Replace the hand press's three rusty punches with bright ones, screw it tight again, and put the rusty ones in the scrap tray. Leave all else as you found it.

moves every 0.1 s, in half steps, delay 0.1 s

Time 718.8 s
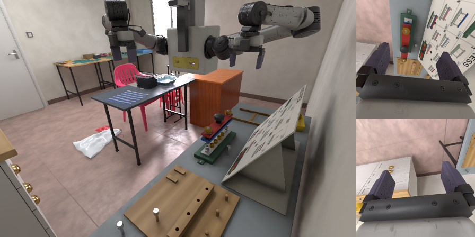C527 R444527440500600500579500438094e416494515 L568536427500600500579500438094e641498463

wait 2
R504502499499502498500
R511504497498504493500
R518504495496508486500
R524506495495512482500e493506504
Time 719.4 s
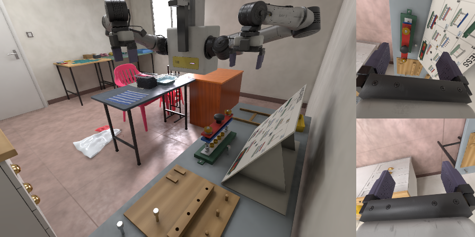C527 R446528439503600499577496437094e416495515 L568536427500600500579500438094e641498463

R531508494494516477500e493504504
R540506493495518474500e493508502
R545504490495522467500e488514505
R551500490495528461500e486514506
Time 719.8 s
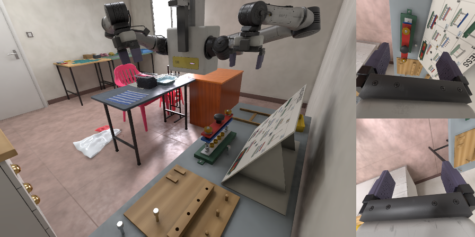C527 R454529438521598493567481428094e414496516 L568536427500600500579500438094e641499463

R555496491499532454500e486514506
R559490490502534449500e483522508
R561482491505538445500e484522506
R559472490511544439500e481524509
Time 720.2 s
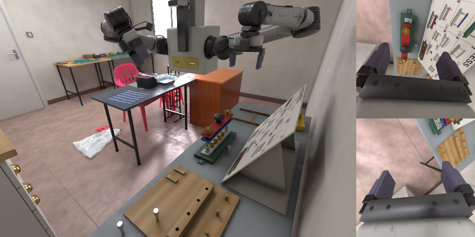C527 R466528435551585484536462415094e411500517 L568536427500600500579500438094e641498463

R555464489517546434500e480524511
R549456487525548428500e480526511
R539446486530548423500e480528513
R527442485538550419500e477532516
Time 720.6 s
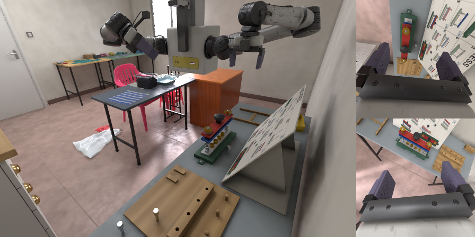C527 R477519433578555471485471406094e407505519 L568536427500600500579500438094e641498463

R514440481545548415500e479532515
R498440479553548411500e479532515
R484444477558546407500e479534517
R468454474563544404500
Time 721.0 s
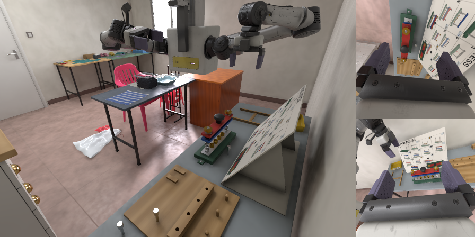C527 R479506428586513451449527418094e403511522 L568536427500600500579500438094e641499463

R452468472566542402500
R439480472568540401500
R431500474571538398500
R424520476572536396500
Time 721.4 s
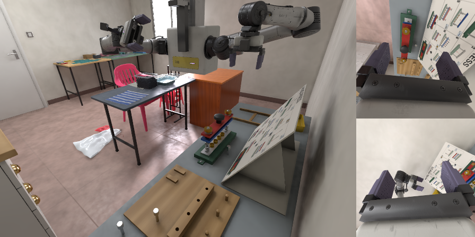C527 R468500423565486426476590463094e398518526 L568536427500600500579500438094e641498463

R421540484571536398500
R423560492571538400500e483530522
R429576502570540402500e485530523
R433588514569542405500e485528525
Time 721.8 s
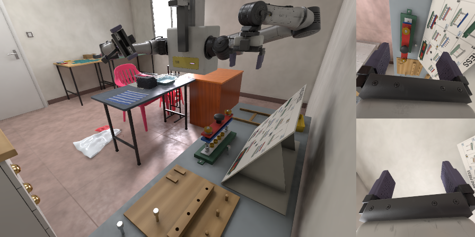C527 R451510420532495405548587511094e394525531 L568536427500600500579500438094e641499463

R442600527568542409500e487528523
R453606540566544415500e486526525
R464608554566546423500e489528524
R472608567566548432500e489524524
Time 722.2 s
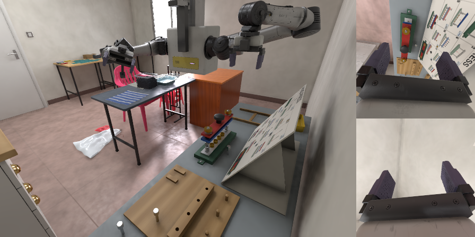C527 R440532427508531405595528517094e391532537 L568536427500600500579500438094e641499463

R480600577563548439500e492522521
R486594583561548447500e492520521
R491584589557546454500
R496574593557546462500
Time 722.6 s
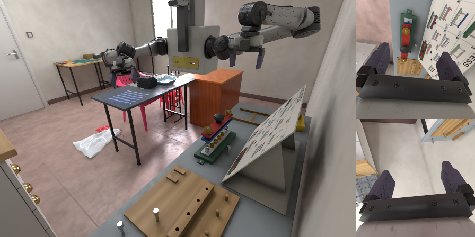C527 R436554444500569428597482483094e389537542 L568536427500600500579500438094e641499463

R500562594554542470500
R501552592550538477500
R500542587546534484500e495518517
R499534581543532488500e498520514
